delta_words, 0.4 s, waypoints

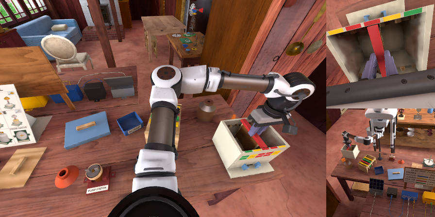R 372 437 304, 0 100 0, -99 0 -15, 18. Base. Camera 600, 0 70 71, 100 0 0

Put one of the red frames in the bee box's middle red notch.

R down 27 cw 1 open 15 B500500500
